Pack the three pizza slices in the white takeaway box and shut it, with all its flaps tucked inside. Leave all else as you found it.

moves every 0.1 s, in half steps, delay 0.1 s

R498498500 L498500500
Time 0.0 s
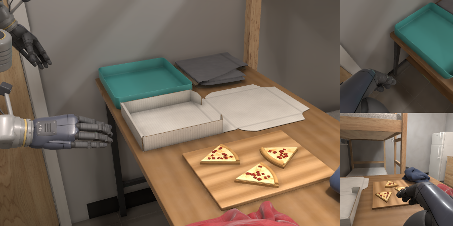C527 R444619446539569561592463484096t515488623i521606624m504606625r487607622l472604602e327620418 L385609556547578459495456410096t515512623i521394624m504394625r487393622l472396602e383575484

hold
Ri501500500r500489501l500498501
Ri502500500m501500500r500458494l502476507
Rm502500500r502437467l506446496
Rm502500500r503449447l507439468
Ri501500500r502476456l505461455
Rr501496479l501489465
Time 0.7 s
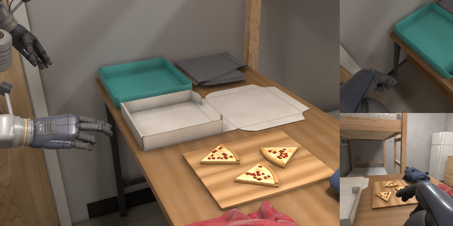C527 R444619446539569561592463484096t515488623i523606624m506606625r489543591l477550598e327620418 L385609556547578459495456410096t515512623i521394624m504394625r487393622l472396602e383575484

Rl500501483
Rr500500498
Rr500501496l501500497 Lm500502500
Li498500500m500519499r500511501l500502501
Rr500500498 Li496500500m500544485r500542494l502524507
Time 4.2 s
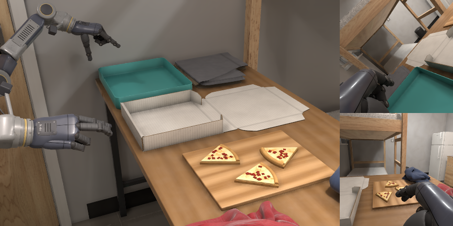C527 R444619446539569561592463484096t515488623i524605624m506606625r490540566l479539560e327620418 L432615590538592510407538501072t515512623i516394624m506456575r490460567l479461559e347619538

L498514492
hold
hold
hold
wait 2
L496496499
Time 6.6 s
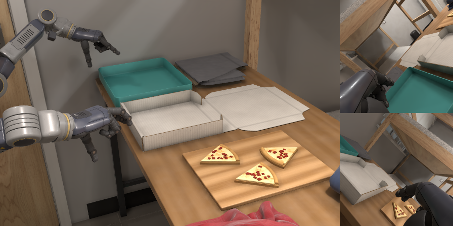C527 R457625453539586532561450561096t515488623i524605624m506606625r490540566l479539560e354627421 L431619588538592507407538504072t515512623i516394624m506456575r490460567l479461559e345620538

hold
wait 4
R498498498
hold
hold
hold
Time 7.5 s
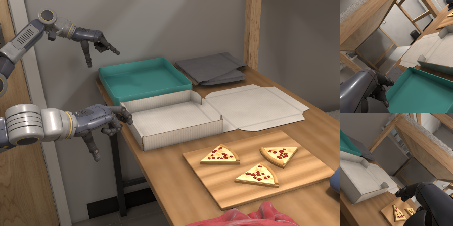C527 R457625453540586531559450564096t515488623i524605624m506606625r490540566l479539560e355627421 L431619588538592507407538504072t515512623i516394624m506456575r490460567l479461559e345620538

B503500500
B511500499
B520501499
B529501499
R504502501 B537501498
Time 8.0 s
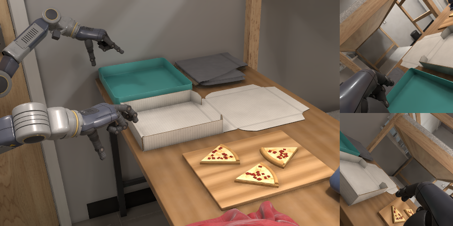C527 R462624455540586531559450564096t515488623i524605624m506606625r490540566l479539560e359627423 L436619590538592507408538504072t515512623i516394624m506456575r490460566l479461559e349620540

B544501497
B549501497
B553501497
B556501497
B558501497
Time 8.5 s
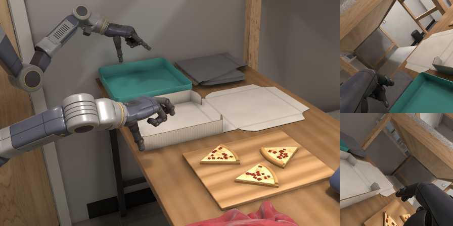C527 R484625463540586530559450563096t515488623i524605624m506606625r490540566l479539560e381627432 L459619598538592507407538505072t515512623i516394624m506456575r490460566l479461559e372620549

B558501497
L498498498 B556502497
B553502497
B549501498
B544501498
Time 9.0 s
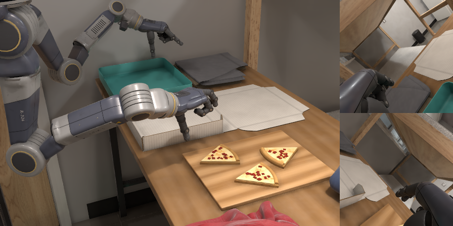C527 R515625474541586530560450562096t515488623i524605624m506606625r490540566l479539560e409627444 L492619610538592506407537506072t515512623i516394624m506456575r490460566l479461559e401620561

B537501498
B529501498
B521500499
B512500500
hold
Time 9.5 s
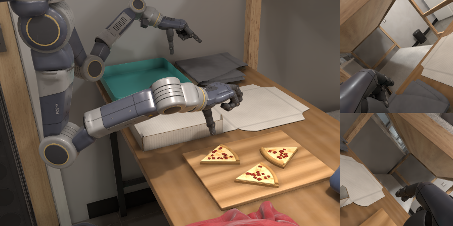C527 R530625480541586530561450562096t515488623i524605624m506606625r490540566l479539560e426627451 L507620616538592506407537506072t515512623i516394624m506456575r490460566l479461559e419620568

hold
R514502497497504505500 B500500500
R536510494494508512500
R556518493490512519500
R566522491489514523500
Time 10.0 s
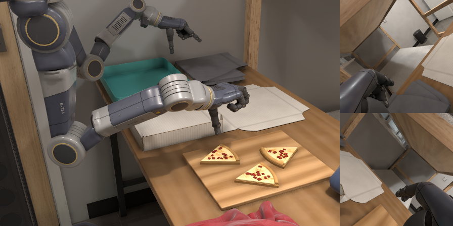C527 R533625479538589527564454561096t515488623i524605624m506606625r490540566l479539560e432627452 L507619616538592506408538506072t515512623i516394624m506456575r490460566l479461559e420620568

R567520489487516524500
R567520487487516524500
R569520486487516524500
R569520488487516525500
R569520488487516524500
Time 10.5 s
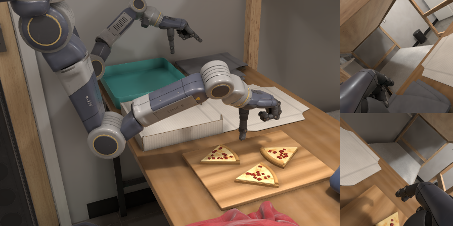C527 R554633476517598510582480554096t515488623i524605624m506606625r490540566l479539560e455624455 L508619616538592506408538506072t515512623i516394624m506456575r490460566l479461559e420620569

R565520489488516521500
R551516490489514517500
R535510492492510512500
R517504494
hold
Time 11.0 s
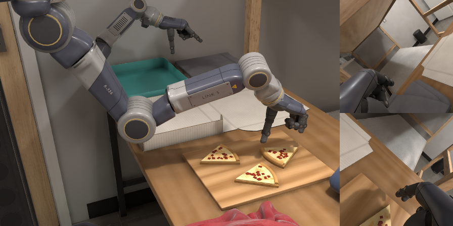C527 R568638473500600500589500545096t515488623i524605624m506606625r490540566l479539560e473615458 L508619616538592506408538506072t515512623i516394624m506456575r490460566l479461559e420620568

R498500500500500500500
R496498501
hold
R498502500
R500526500
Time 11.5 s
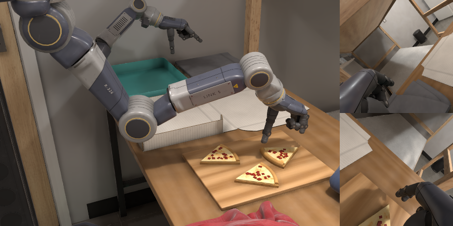C527 R568638473500600500590500545096t515488623i524605624m506606625r490540566l479539560e474614458 L508619616538592506408538506072t515512623i516394624m506456575r490460566l479461559e420620568

R500548500502500498500
R498554498
R498548498
R498540498
R500532500
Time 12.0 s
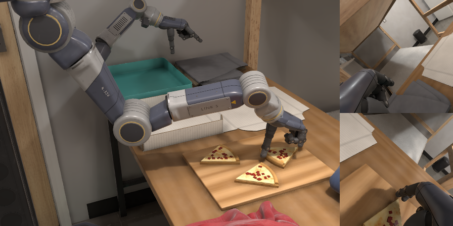C527 R568650473501600501589499545096t515488623i524605624m506606625r490540566l479539560e470616457 L508619616538592506408538506072t515512623i516394624m506456575r490460566l479461559e420620569

R498518500
R498506498
hold
hold
R498498498t500508501i500488501m500491500
R498494500t500512501i500485501m500488500
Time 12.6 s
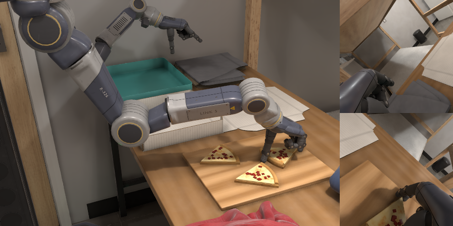C527 R568653473502600501590498545096t515488623i524606624m506606625r490540566l479539560e469617457 L508619616538592506408538506072t515512623i516394624m506456575r490460566l479461559e420620569

Rt500509501i500486500m500488500
R498496500t500501501i499487500m501487500
Rt500500501i498485501m501487501
Ri498485500m501487500
Ri499488500m501488500
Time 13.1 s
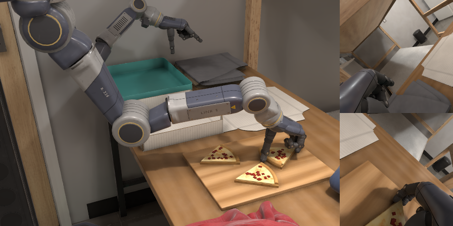C527 R568652473501600501590499545091t515487623i525591625m505596625r490540566l479539560e470617457 L508619616538592506408538506072t515512623i516394624m506456575r490460566l479461559e420620569

Rt500504502i499494500m501488500
Ri498494500m501488500
R498494498m501488499
R498488498i498495500m501493499
R496468501500498500500i499495500m501495499
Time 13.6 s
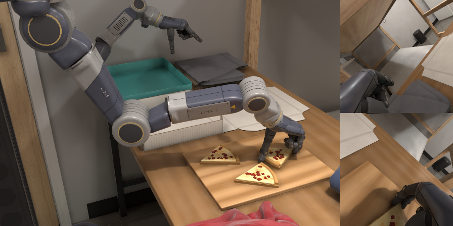C527 R568652473501600501589499545090t515481620i525584625m505587626r490540566l479539560e470617457 L508619616538592506408538506072t515512623i516394624m506456575r490460566l479461559e420620569

R491446506500496500500
R479430517500494500500
R465424528500490500500
R446440543500488500500
R431464557500488500500i498499500m501499500
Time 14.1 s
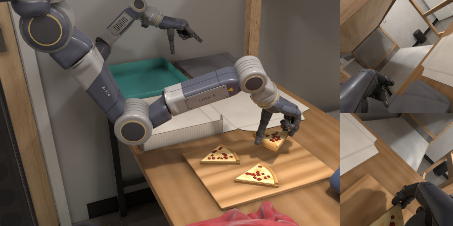C527 R564638477501600501587498549089t515481621i525584625m505587626r490540566l479539560e471616458 L508619616538592506408538506072t515512623i516394624m506456575r490460566l479461559e420620569

R423486565500490500500t500516505i498498500m501498499r500500499l500500499
R419496568500490502500t500518505i498496500m501497499r500500497l500500497
R419500568500488502500
R421502567500488500500r500500497l501500497
R421502567500490500500r500500497l501500498
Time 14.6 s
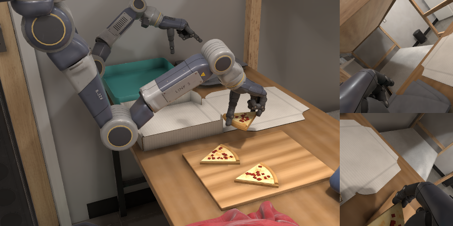C527 R543633494501600501582498558088t515486622i525587626m505591625r490540564l479539558e459622460 L508619616538592506408538506072t515512623i516394624m506456575r490460566l479461559e420620569

R421500567500490502500
R421500567500490502500r500501497l500501498
R419502568500490500500
R419502568500490500500
R421502567500488502500
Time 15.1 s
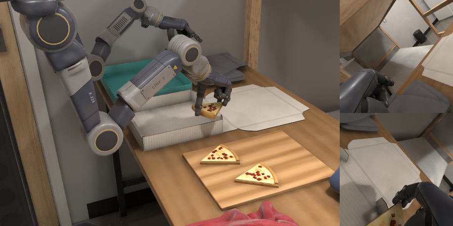C527 R522634513501600500576499565086t515487623i525587626m505590625r490541560l479540555e448625459 L508619616538592506408538506072t515512623i516394624m506456575r490460566l479461559e420620569

R425508565500490502500
R431520557500492500500
R448542543500494500500
R469560524500496500500
R484564510
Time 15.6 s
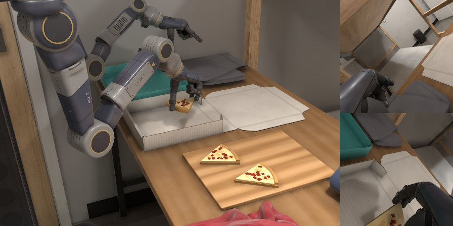C527 R504637528501600500570499571085t515488623i525587626m505590625r490541560l479540554e442626458 L508619616538592506408538506072t515512623i516394624m506456575r490460566l479461559e420620569

R491560504
R496548501
R500534500
R500518498
hold
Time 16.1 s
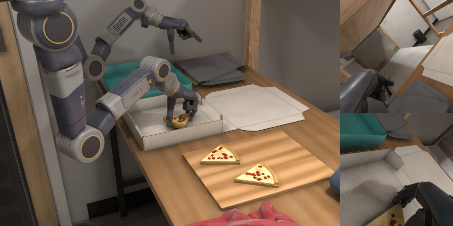C527 R501654531501600500570499572085t515489623i525587626m505590625r490541560l479540554e437627454 L508619616538592506408538506072t515512623i516394624m506456575r490460566l479461559e420620569

hold
R500498498
Rt500508502i499496500m501496500r500501499l500500499
Rt500502501i500499500m500499500l500500499
Rt500499500i500501500m500501500r500499500l500500501
Rt500498500i500502500m500502500r500499501l500500501
Rt500498499i500503500m500504500
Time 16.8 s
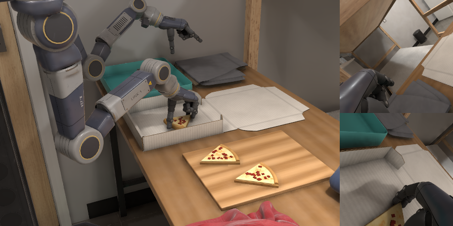C527 R501655531501600500570499572086t515488623i525587626m505590625r490542559l479540554e436627453 L508619616538592506408538506072t515512623i516394624m506456575r490460566l479461559e420620569

Rt500497499i500504500m500504500
Rt500499500i499516499m501516500r500500502l500500502
Rt500501500i498517498m501517499r500501503l501499503
Rt500503501i498511498m501512499r500500504
Ri499503499m501502500l501499503
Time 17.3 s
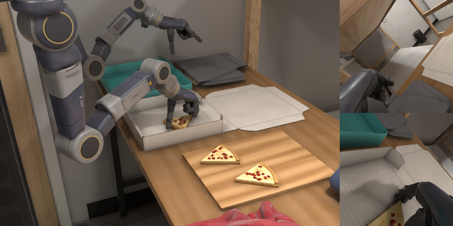C527 R501654531501600500570499572096t515485622i524603625m506606626r490541562l478540556e436627453 L508619616538592506408538506072t515512623i516394624m506456575r490460566l479461559e420620569

Rm500497500l500500502
Rr500500502
Rl500500501
hold
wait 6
R499472496500508500500
